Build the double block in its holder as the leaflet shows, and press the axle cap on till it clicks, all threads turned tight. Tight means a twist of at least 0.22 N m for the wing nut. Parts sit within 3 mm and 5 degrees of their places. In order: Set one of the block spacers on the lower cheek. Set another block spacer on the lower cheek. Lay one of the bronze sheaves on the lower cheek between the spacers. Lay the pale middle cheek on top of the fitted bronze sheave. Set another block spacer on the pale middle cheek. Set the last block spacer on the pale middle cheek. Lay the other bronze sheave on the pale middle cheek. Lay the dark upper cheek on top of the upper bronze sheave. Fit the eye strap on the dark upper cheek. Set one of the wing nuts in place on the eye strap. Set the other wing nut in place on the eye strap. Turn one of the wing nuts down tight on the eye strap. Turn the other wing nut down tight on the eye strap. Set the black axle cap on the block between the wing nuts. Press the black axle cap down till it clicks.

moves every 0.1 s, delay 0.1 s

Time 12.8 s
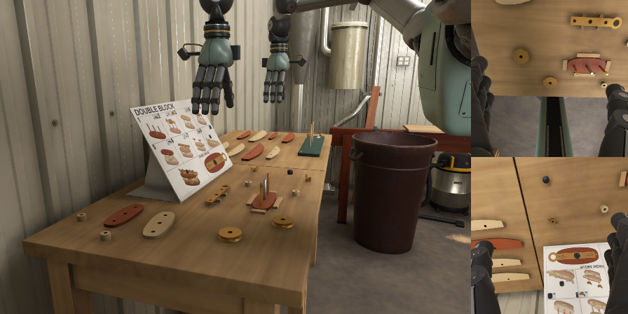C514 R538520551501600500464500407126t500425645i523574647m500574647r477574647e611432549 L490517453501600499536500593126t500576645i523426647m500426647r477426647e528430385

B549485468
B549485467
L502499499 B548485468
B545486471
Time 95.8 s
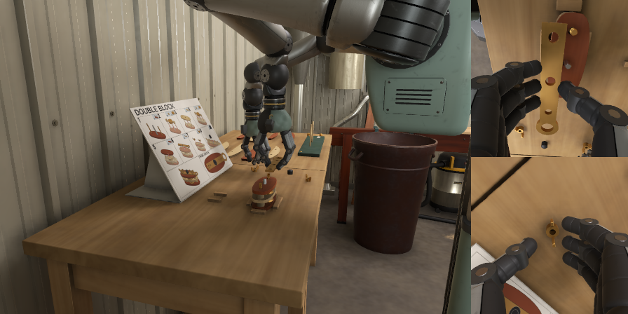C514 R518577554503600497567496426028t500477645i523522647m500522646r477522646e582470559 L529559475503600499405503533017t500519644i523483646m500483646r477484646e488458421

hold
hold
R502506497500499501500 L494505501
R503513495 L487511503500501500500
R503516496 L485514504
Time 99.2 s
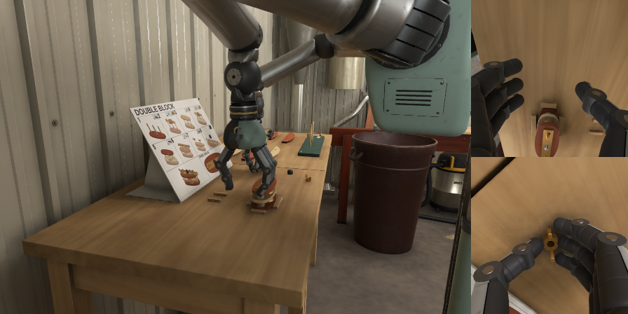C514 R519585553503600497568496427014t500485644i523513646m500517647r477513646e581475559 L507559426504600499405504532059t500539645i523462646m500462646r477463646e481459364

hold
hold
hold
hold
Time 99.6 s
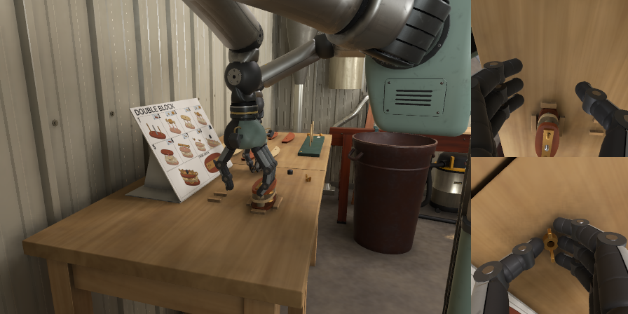C514 R519585553503600497568496427014t500485644i523513646m500517647r477513646e581475559 L508559427503600499405504532059t500539645i523462646m500462646r477463646e481459365

R501500501 L501499501
Rm500494498
hold
hold
R502490496500498500500
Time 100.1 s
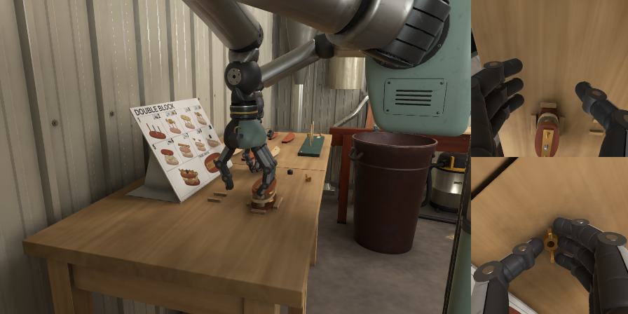C514 R519585553503600497568496427014t500485644i523513646m500516647r477513646e581475559 L508559427503600499405504532059t500539645i523462646m500462646r477463646e481459365

R503480490500494500500
R505474475500485500500
R507474459500476500500
R508476449500470500500e492477491
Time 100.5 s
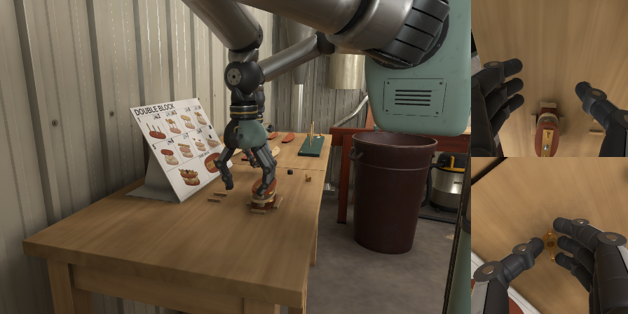C514 R520578548503600497576496435014t500485644i523513646m500516647r477513646e583470559 L507559427503600498405504532059t500539645i523462646m500462646r477463646e481459365

R509479444500466500500
R509480443500465500500 L500500499
R510480442500465500500
R510481444500466500500
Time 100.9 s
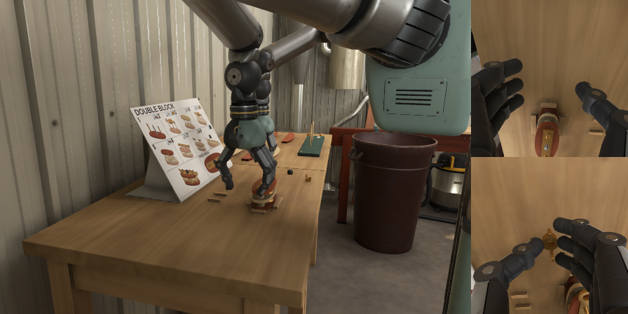C514 R524568521504600500599496486014t500485644i523513646m500516647r477513646e577458553 L507559427503600499405504532059t500539645i523462646m500462646r477463646e481459365

R510481444500465500500
R509482446500467499500e479482475
R508485452500471499500e480484474
R507492463499478500500e484492479
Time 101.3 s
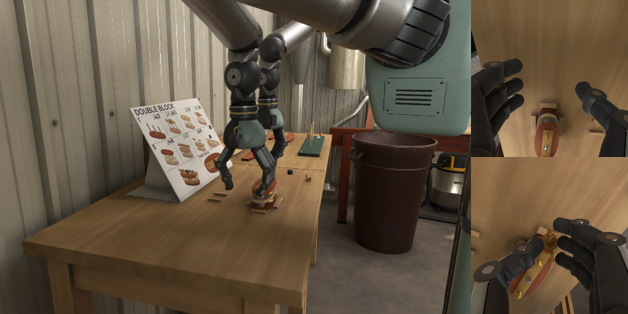C514 R527560498504600502593495537014t500485644i523513646m500516647r477513646e568451542 L507559427503600498405504532059t500539645i523462646m500462646r477463646e481459365

R505499477499486500500
R503501489499493500500
hold
hold
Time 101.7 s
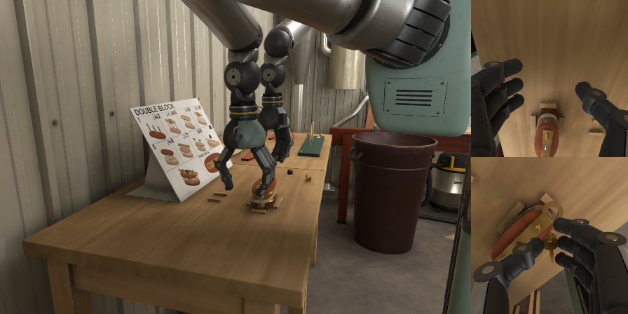C514 R529559489504600502585496553014t500485644i523513646m500516647r477513646e565450539 L507559427503600499405504532059t500539645i523462646m500462646r477463646e481459365

R502500500500500500500
R501500499
R497504497501500499500
R493508495503500498500
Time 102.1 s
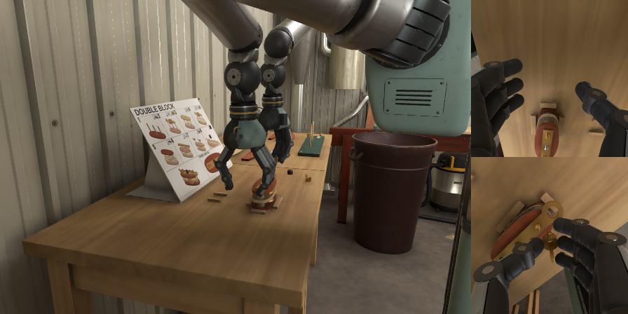C514 R528559488504600503584495553014t500485644i523513646m500516647r477513646e564451537 L507559427503600499405504532059t500539645i523462646m500462646r477463646e481459365

R493511494503500498500
R494512495502500499500
R497511497
R501509499501500500500
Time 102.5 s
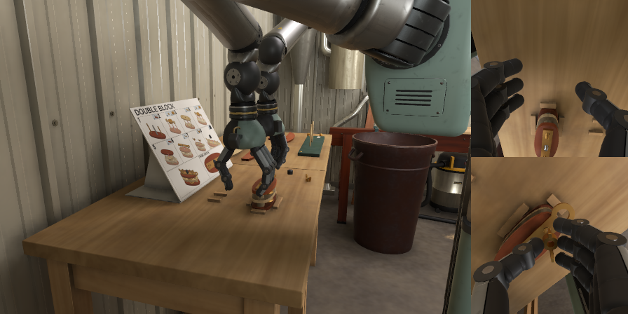C514 R525565486507600506584491553014t500485644i523513646m500516647r477513646e558454532 L507559427503600499405504532059t500539645i523462646m500462646r477463646e481459365

R502507501
R502506501
R501504500
hold
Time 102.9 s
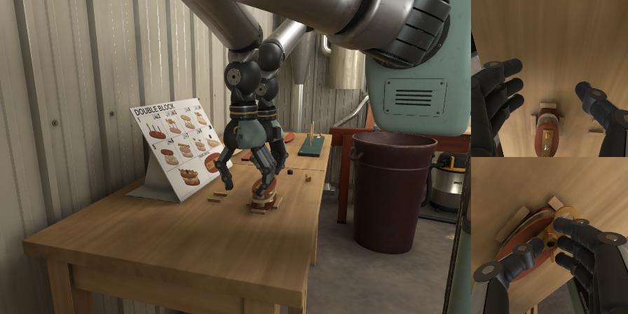C514 R525568486507600507584490553014t500485644i523513646m500516647r477513646e557456532 L507559427503600499405504532059t500539645i523462646m500462646r477463646e481459365

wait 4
R502498500
hold
hold
R501499501t500502500m500495498
R501500501t500501500m500498499
R502499500t500500499m500501500
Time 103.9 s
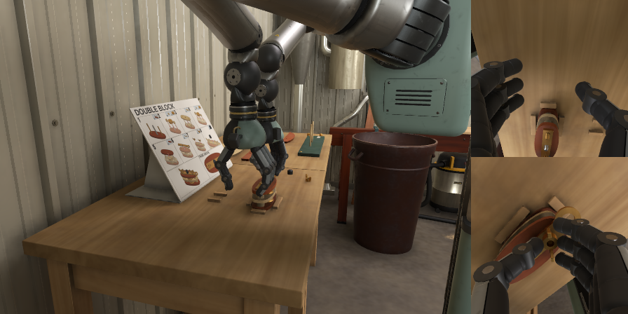C514 R525568486507600507584491553015t500484645i523513646m500516647r477513646e557456532 L507559427503600499405504532059t500539645i523462646m500462646r477463646e481459365

R502497500t500499500i500501500r500501500
R501488500i500502500m500501500r500502500
R503479502t500499500m500501500
R509472508500502500500t500496500i500505500m500503500r500505500
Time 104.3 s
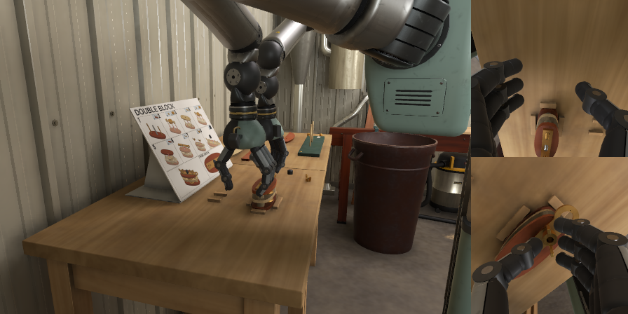C514 R525563486507600507584491553017t500483645i523514646m500518647r477514646e559453532 L507559427503600499405504532059t500539645i523462646m500462646r477463646e481459365

R517471516499504500500t500494500i500507501m500505500r500507501
R529487528499507501500m500504500e531490530
R539504538499510501500t500496500e537501538
R542513541498511501500i500502500r500502500e541509540
